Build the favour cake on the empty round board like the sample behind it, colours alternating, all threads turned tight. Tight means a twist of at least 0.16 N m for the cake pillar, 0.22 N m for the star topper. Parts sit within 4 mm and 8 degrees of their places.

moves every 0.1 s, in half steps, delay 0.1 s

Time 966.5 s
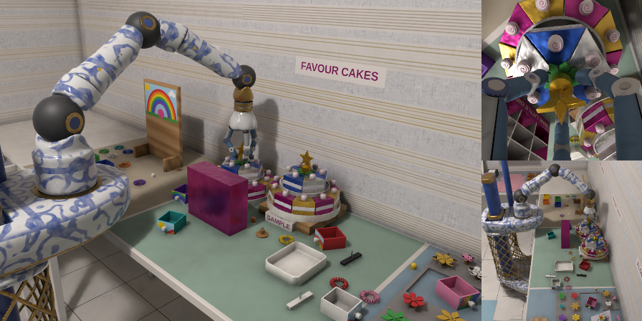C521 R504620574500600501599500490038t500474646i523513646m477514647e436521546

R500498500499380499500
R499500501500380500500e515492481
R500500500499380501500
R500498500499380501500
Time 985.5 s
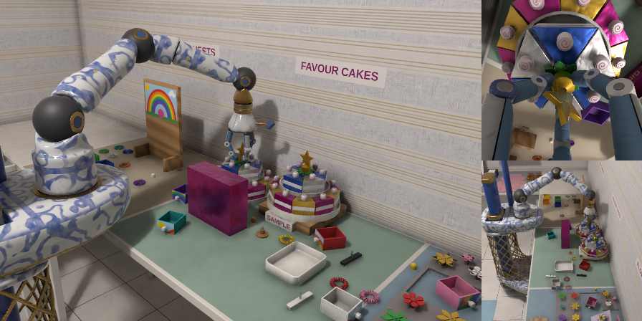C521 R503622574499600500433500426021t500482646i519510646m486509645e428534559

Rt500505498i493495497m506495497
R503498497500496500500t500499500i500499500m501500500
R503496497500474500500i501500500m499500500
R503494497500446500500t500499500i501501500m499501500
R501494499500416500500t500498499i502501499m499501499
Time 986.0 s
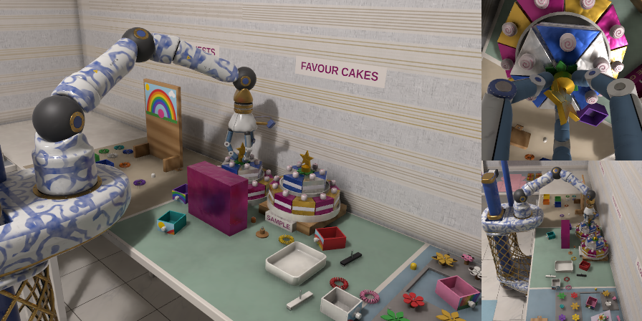C521 R504621574500600500448500415026t500480646i520511646m483510646e429533558

R500496500500394500500t500498500i502501500m499501499e507482487
R501498499500382500500t500494500i504502500m495503500
R501498499500382500500i503502500m495504500
R500498500501382501500i501501500m495504500
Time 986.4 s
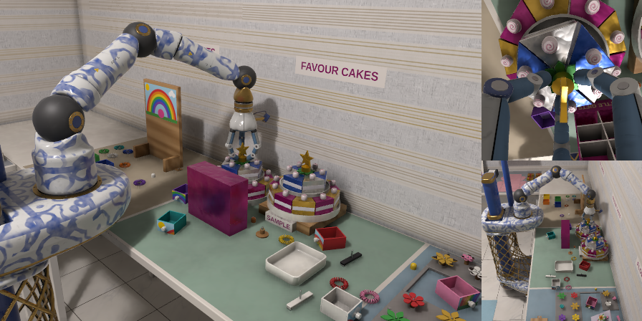C521 R504621574500600500514500401033t500476646i523512646m479512646e430530556

R499498499501382501500m498501501
R500500500500382500500e511484480
R500500500500384500500t500499501i500501501
R500498500500382500500
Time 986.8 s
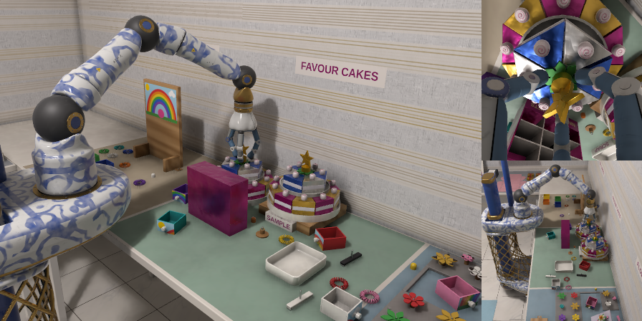C521 R504621574500600500589500455038t500473646i523513646m476514647e434525550

R500498500501382501500
R500500500501380501500
R500500500500382500500e515488481
R500500500500384500500
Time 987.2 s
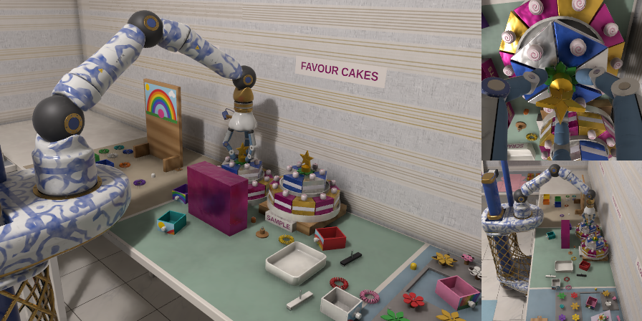C521 R504621574500600500592500538039t500473647i524514647m477514647e437521545

R499502501500384500500t500503500i498498500m502499500
R500504500500384500500t500505498i495497498m505497498
R500504500500384500500t500502500i498499500m502499500
R500502500500382500500
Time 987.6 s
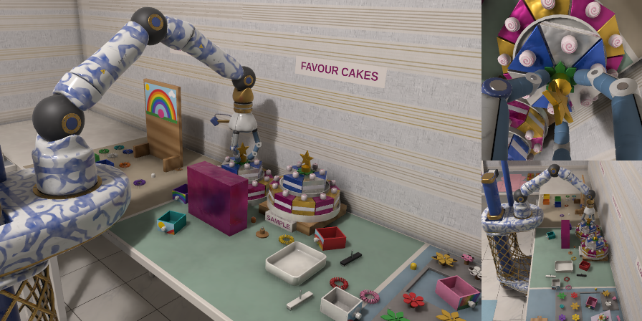C521 R504621574500600500543500590032t500476646i521512646m479512646e440519541

R500502500500384500500e517496480
R500502500500402500500
R500500500500428500500t500503500i497498500m503498500
R500498500500460500500t500506500i495497500m505497500
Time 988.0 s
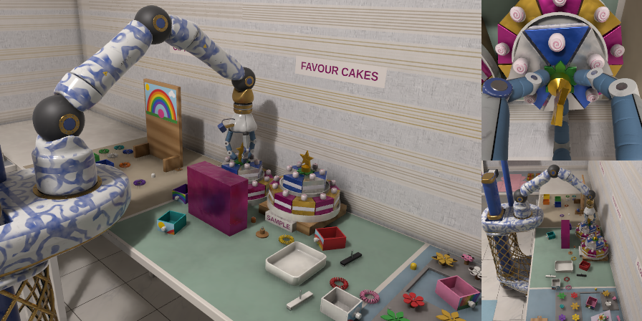C521 R504622574500600500465500594032t500476647i521512647m479512647e444518536

hold
R499500501500498500500t500502499i498499499m502499499
Rt500506497i494496497m506497497
Rt500511494i488493493m511493493
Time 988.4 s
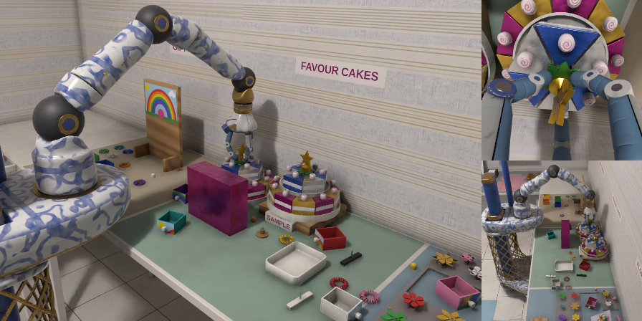C521 R504622574500600500459500591025t500478647i517510646m484510646e444518536

R500500500500504500500t500514494i485492492m514492492
R500498500500526500500t500513494i486492493
R501498501500554500500
R500498500500584500500
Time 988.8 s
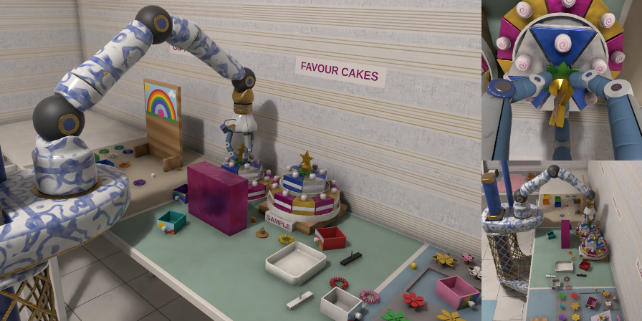C521 R504622574500600500470500595022t500480646i516509646m485510645e444518536

R499498501500606500500m512491493
R499498501500616500500
R499498501500616500500e479510527
R497498500500618500500
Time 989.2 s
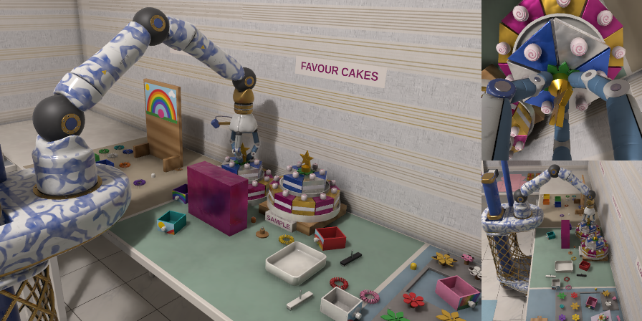C521 R504622574500600500552500585022t500480646i516508646m485509645e440520541

R497498500500620500500
R497500500500618500500
R497500500500618500500
R497500500500616500500e479514527
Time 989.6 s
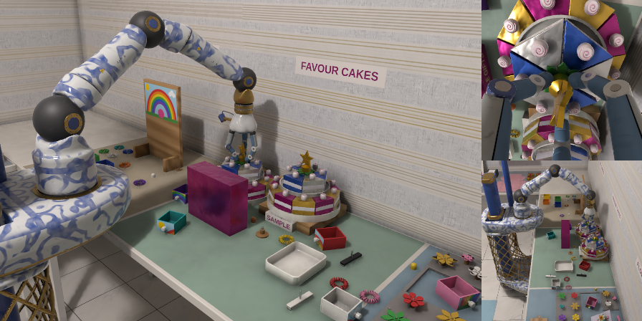C521 R504622574500600500596500526021t500480646i515509646m484510646e438522545

R497500500500618500500t500511495i487494493m513489492
R497500500500618500500
R497500500500618500500
R497500500500618500500
